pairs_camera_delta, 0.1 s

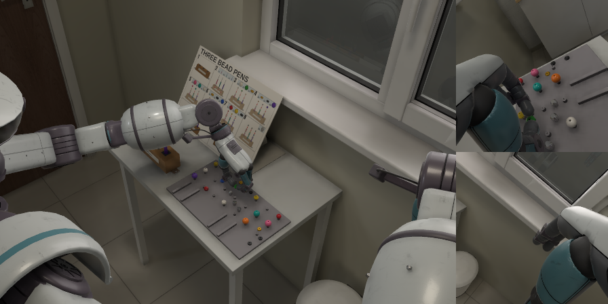R 345 142 811, -1 75 66, 64 -51 58, 119, tips 21 -14 152, 30 130 154, 6 130 155. L 30 109 1440, 7 78 62, -75 -37 55, 1, tips 25 -42 133, 27 -71 135, 9 -56 80. Base. Camera 1823, 0 -74 -67

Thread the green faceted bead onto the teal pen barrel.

R: position x=+0 y=+0 z=+0 rotation rx=+0.1 ry=+0.0 rz=+0.0 | L: position x=+31 y=+31 z=-4 rotation rx=+1.5 ry=+1.2 rz=+2.4 grip=-1 thumb thumb_x=+1 thumb_y=-3 thumb_z=-1 index index_x=+0 index_y=+3 index_z=-1 middle middle_x=+0 middle_y=+0 middle_z=+0
